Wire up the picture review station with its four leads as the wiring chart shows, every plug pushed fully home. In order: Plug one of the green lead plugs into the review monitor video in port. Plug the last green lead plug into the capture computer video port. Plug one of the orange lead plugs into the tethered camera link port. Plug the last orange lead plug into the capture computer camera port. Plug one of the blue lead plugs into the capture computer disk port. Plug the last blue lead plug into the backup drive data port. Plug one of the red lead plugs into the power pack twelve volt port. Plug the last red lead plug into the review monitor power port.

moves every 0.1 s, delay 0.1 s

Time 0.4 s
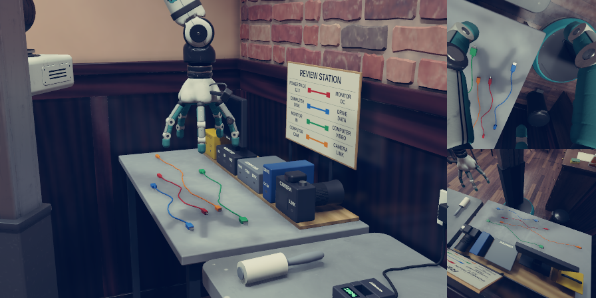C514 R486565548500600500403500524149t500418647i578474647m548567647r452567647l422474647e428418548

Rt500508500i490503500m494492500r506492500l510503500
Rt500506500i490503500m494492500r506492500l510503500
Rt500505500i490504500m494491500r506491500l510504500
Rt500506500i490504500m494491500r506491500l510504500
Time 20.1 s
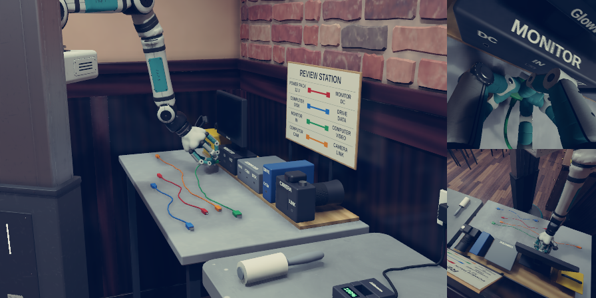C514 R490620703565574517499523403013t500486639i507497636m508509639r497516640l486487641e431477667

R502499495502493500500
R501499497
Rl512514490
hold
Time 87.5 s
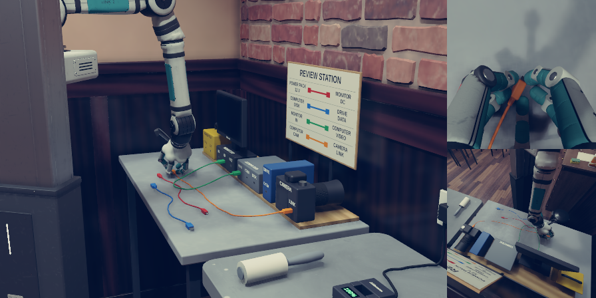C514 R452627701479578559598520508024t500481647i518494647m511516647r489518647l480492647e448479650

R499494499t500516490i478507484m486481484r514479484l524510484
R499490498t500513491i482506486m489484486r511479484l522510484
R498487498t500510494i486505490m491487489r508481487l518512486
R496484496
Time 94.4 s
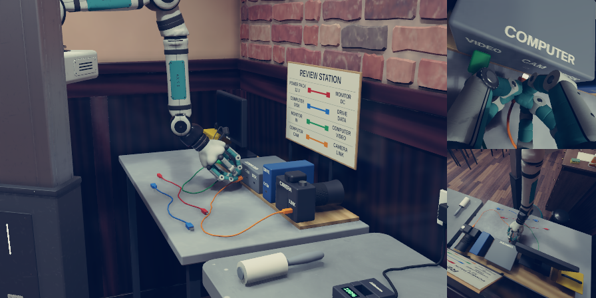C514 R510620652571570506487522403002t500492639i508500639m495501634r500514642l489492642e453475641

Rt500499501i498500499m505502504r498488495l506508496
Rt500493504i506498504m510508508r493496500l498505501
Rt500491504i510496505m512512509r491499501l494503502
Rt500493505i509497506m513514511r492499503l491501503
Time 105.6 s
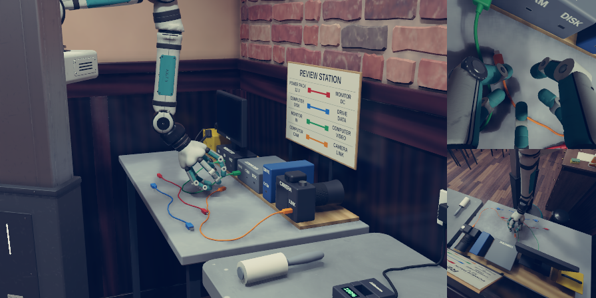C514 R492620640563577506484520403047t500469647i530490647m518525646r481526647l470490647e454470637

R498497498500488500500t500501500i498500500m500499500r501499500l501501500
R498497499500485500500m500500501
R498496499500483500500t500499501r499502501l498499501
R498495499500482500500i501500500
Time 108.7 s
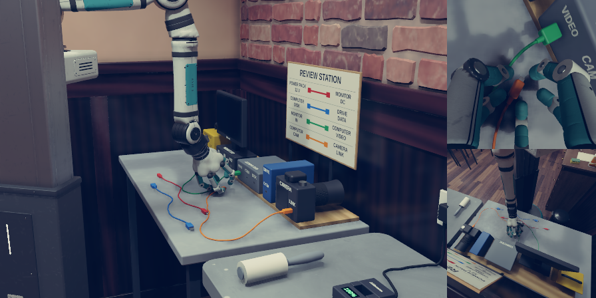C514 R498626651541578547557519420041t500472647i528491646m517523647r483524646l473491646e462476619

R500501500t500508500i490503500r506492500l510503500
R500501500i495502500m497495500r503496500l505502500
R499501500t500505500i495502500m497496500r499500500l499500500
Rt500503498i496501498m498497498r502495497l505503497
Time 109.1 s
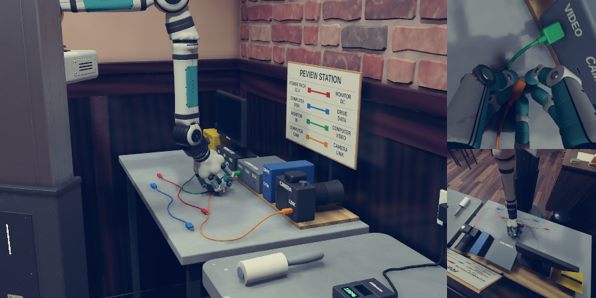C514 R498627651541578547557519420026t500480647i519494647m512517646r488518647l480492647e462477619

R499498499t500509495i487504493m493490493r508487493l514506493
R499495499t500515492i479507487m488484488r514479487l523509487
R498490499t500516491i478507485m486482485r514476483l526511483
R496487498m490486488l521512484
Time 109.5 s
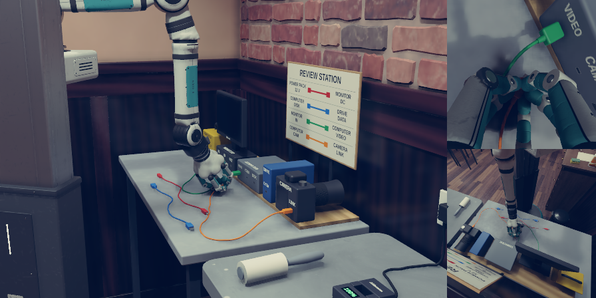C514 R498626651541578547557519420008t500490643i509497641m506508642r496515644l488491644e462475619

R494483497t500508495i487504492m492489492r507481489l517511488
R493482496i489504493m493490493r506483490l516511489
R495487497t500507496i490503493m493491493l515511490
R497495499t500506497i491503494m494492494r505484491l514510491
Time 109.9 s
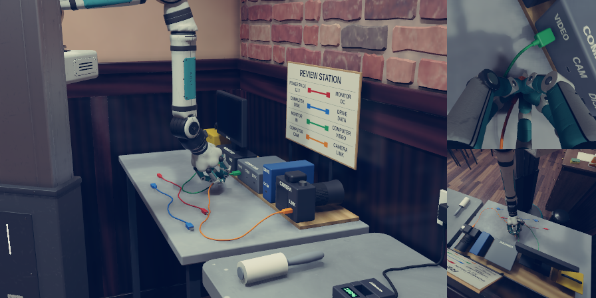C514 R496620650541578547557519420007t500490642i508497642m506508642r496514644l488491644e461470618

Rt500505497i492502495m495493495r504486492l512510492
Rt500504498i494502496m496495496r503487493l510509493
R500499500501501500500t500505497i492503495m495493495r504486492l512510492
R501499500501504500500t500513491i482506486m489484486r510477482l523513482
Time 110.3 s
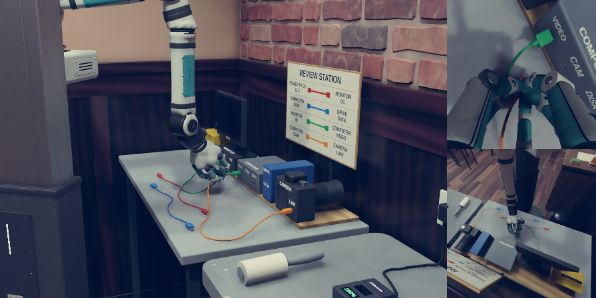C514 R496619650541578547556519420008t500489643i509497642m506508642r496515645l488491645e461469618

R503500501500508500500t500519486i475508478m485479479r515471474l529516474
R506500502500513500500i475508478m484478478
R508500502501516499500
R509500502501517499500l529516474
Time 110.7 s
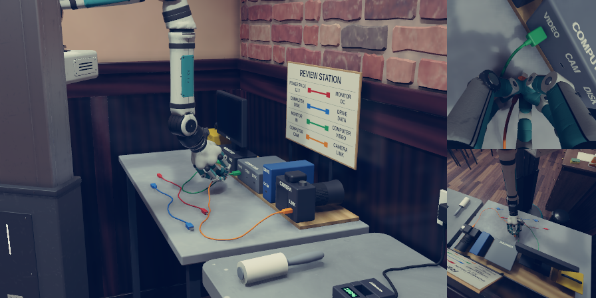C514 R498619650548577542544520412005t500492642i507498641m506508641r497513644l489491644e460469623

R510500503501518499500
R510500503501519499500
R509500503501519500500
R509499503501518500500
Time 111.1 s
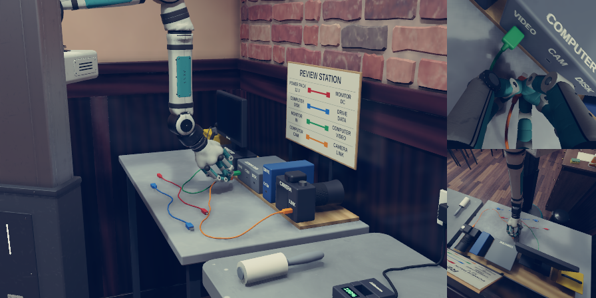C514 R503620651558576528518521404005t500492642i507498641m506507641r497513644l489491644e457471631

R510499503501518499500
R509500502500517499500
R508500502500515500500
R506499502501511500500
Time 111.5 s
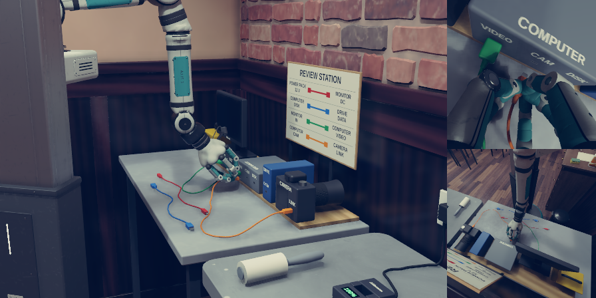C514 R508620652564576513493523403005t500492642i507498641m506507641r497513644l489491644e454472637

R503499501501508500500
hold
hold
hold
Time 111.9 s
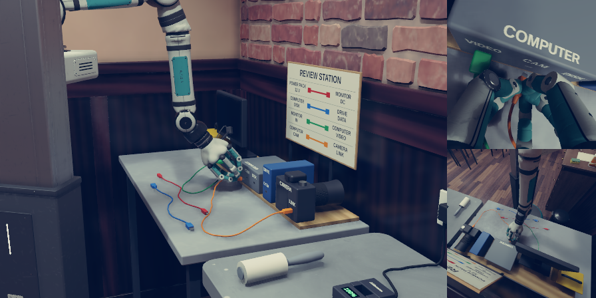C514 R509620652565576508484524404005t500492642i507498641m506507641r497513644l489491644e454472639

hold
hold
R500499498
hold
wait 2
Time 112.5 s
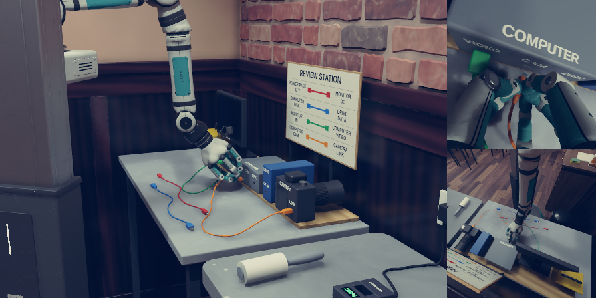C514 R510620652565576508484523404005t500492642i507498641m506507641r497513643l489491644e454472639

R499499498500497499500
R500498497500492497500
R502498496500488496500
R502498496501487496500
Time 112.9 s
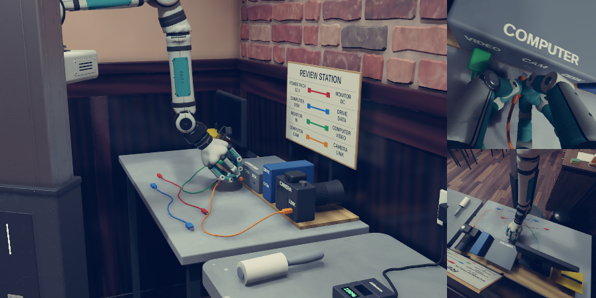C514 R510620652566575511490524403005t500492642i507498641m506507641r497513643l489491644e455473637

R502498497501490497500
R501499499501495498500
R501499500
R502499501
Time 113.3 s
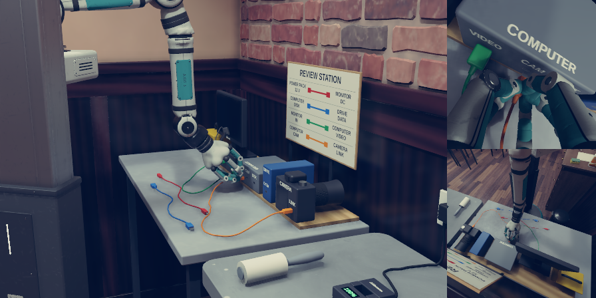C514 R511620651566572521504525403005t500492642i507498641m506507641r497513643l489491644e457474632

R502499501
R501499500
R501499500
R502499500
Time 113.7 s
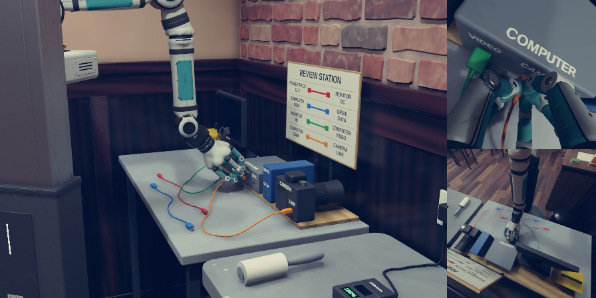C514 R512620651567572521504525403005t500492642i507498641m506507641r497513644l489491644e457474632

R503499501
R503499501
R503499501
hold
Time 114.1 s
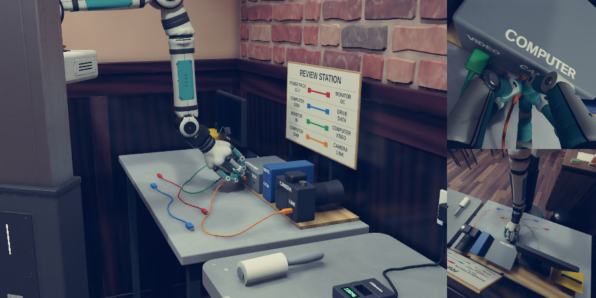C514 R513620652566572521504525403005t500492642i507498641m506508641r497513644l489491644e457474632

hold
R502499500502500495500
R500500500504500488500r513471475
R500500500504500487500m485479479
R502499500503500493500r514472475
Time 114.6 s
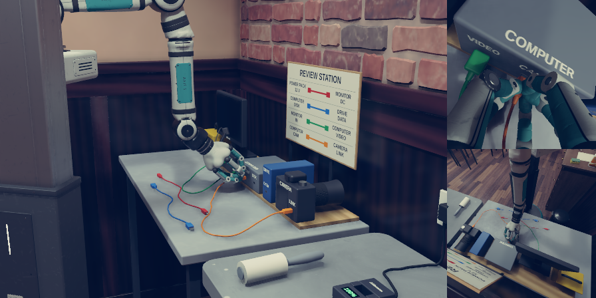C514 R512620652573564524507527404005t500492642i507498641m505507641r497513644l489491644e458479633

R505498501
R506498502
R507498502
R508498502
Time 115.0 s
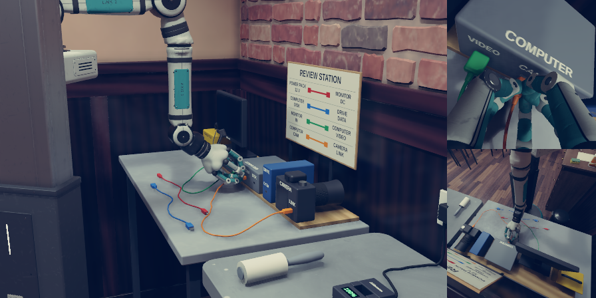C514 R513620652575561525508529405005t500492642i507498641m505508641r497513643l489491644e458480633

R508498502
hold
hold
Rt500513490i480506483m487482483r513476479l526514478
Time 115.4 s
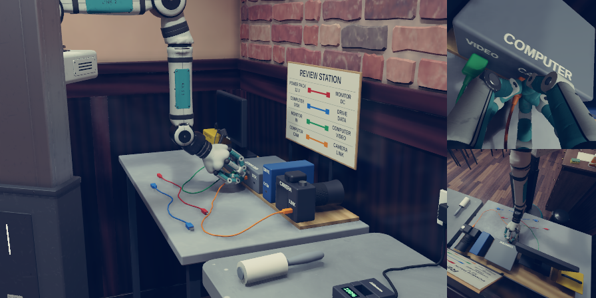C514 R514620652575561525508529405005t500492642i507498641m505507641r497513644l489491644e458480633

R504498501t500500498i495501495m496495495r504489492l510508491
Rt500484503i514495504m508511503r492506501l490500500
R503499500t500479505i521493506m513517506r487512503l483498503
R500500499500500499500r486513503l482498503
R498499499i518495505m507510503r488509503l485500503
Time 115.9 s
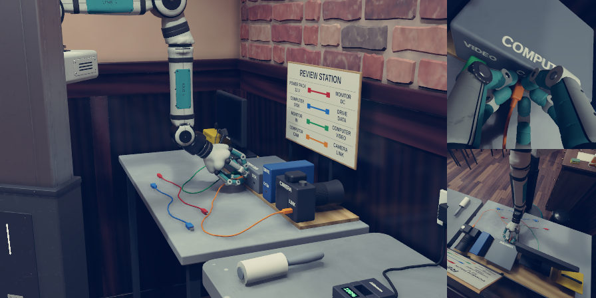C514 R514620652575561525508529405038t500472646i517494643m515521646r486523646l475490646e458480633

R499498500i517495505r495502501l495501501
R499498500t500499500i517495504r499499500l500501500
R498497499i517495505
R498496499i516495505r501499500
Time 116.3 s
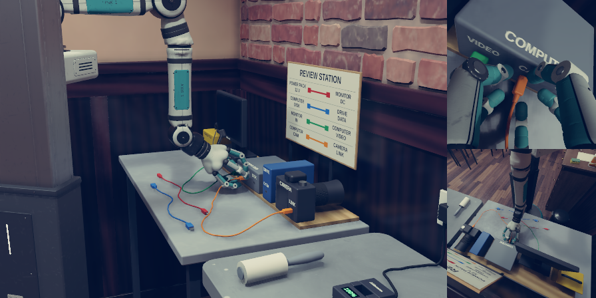C514 R513620652576560525508529405046t500470647i525492644m518525647r481526647l470490647e458481633

R496495498i515495504
R493493497
R489491496i511496503
R487490495i506498502
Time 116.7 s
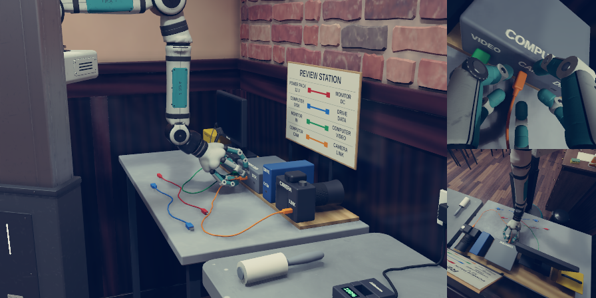C514 R510617650576560525508529405046t500470647i539488649m518525647r482525647l470490647e458478633

R491493496i495502499
R496497498i490503498
Ri490503498
hold
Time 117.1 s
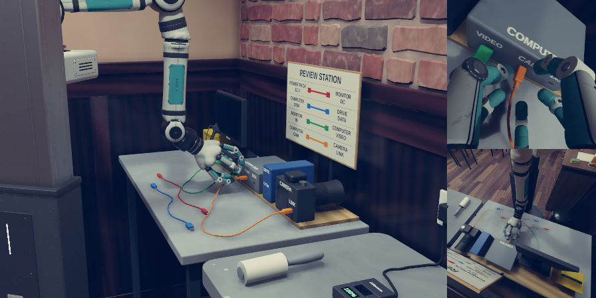C514 R508616650576560525508529405046t500470647i532490648m518525647r482525647l470490647e457476633

R497498499t500499500i498500499m501501500r499501500l499500500
R488491496
R479485494500499500500t500499500
R476487494499493500500
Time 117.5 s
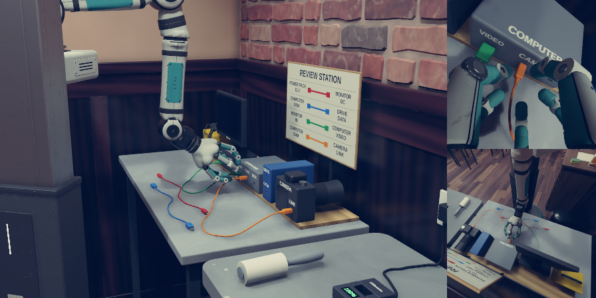C514 R503612648575561525509529405048t500469647i530490647m519526647r481526647l470490647e457473633

R477491496498487500500
R478495497498484501500
R478497498498482501500
R478497499497481501500
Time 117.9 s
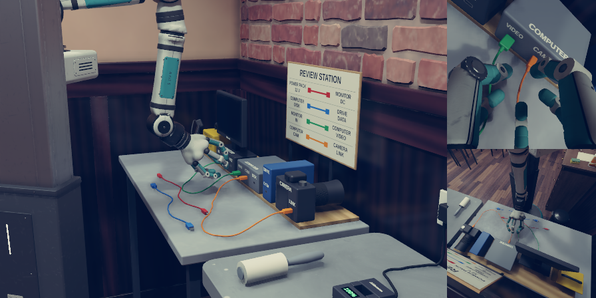C514 R494610648569562537527526407048t500468647i530490647m519526647r481526647l469490647e458470628

R478497499497481500500
R478498499498482500500
R478498499498482501500
R479498499498481501500
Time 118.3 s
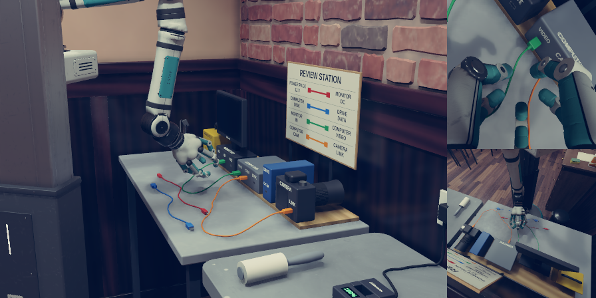C514 R483609648554565553554522419048t500468647i530490647m519526647r481526647l469490647e461468617

R480498499498481501500
R479499499497482501500
R479499500497482501500
R479500500498481501500
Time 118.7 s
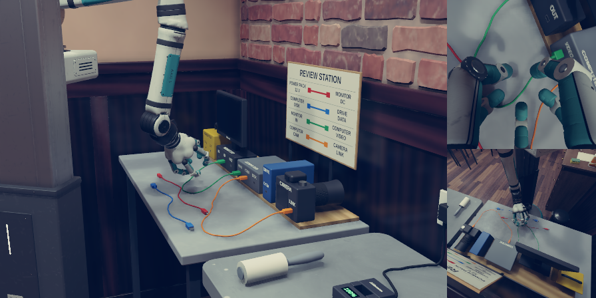C514 R474609648537568564574520436048t500468647i530490647m519526647r481526647l469490647e462466610

R479501500498481501500
R479502500497482501500
R479503500497482501500
R480504500497482501500
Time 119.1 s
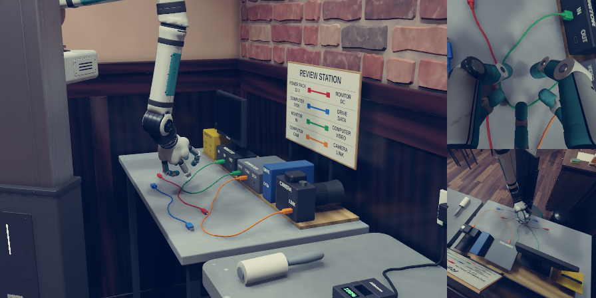C514 R464610648518571568589518458048t500468647i530490647m519526647r481526647l469490647e462465606

R480504500497482501500
R479504501497482501500
R479504501497482501500
R479504501498482501500
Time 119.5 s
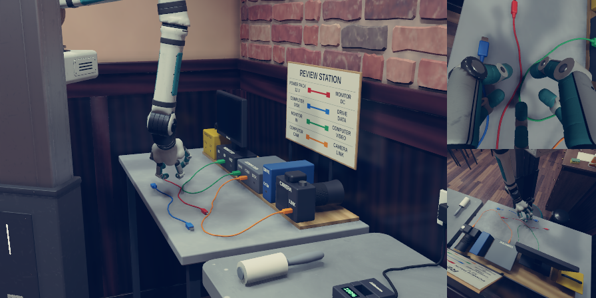C514 R456612648501574568596518480048t500468647i530490647m519526647r481526647l469490647e462465606

R480504501498482501500
R481504501497483501500
R483503501497485501500
R487502501498489501500
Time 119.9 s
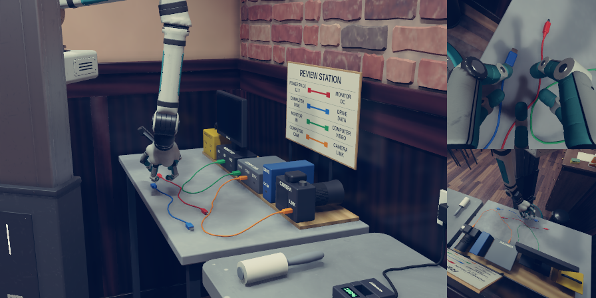C514 R447614649482576563598519505048t500468647i530490647m519526647r481526647l469490647e462465609

R491501500499493501500
hold
R498500500500499500500
hold
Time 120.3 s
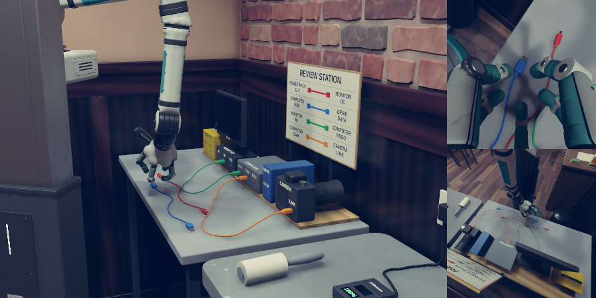C514 R444615649476577560597520513048t500468647i530490647m519526647r481526647l469490647e461465612

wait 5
R499500501
hold
R499499500
hold
R497502504
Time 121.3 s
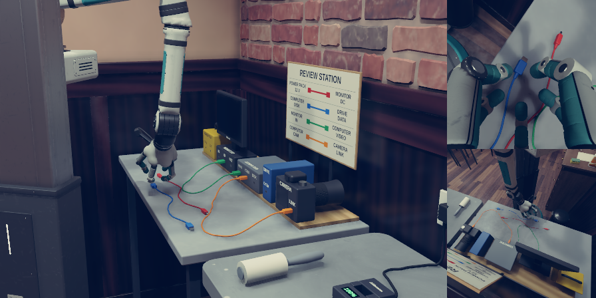C514 R444615649476577560597520514048t500468647i530490647m519526647r481526647l469490647e461466612

R495508512
R493512517500499500500
R492513519
R492512516
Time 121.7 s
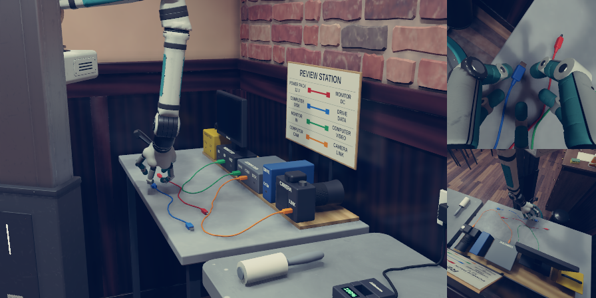C514 R442619655475576560597520514048t500468647i530490647m519526647r481526647l469490647e461470619

R494510512
R495509508
R496510507
R498508506t500504500i497502500m498497500r502497500l504501500
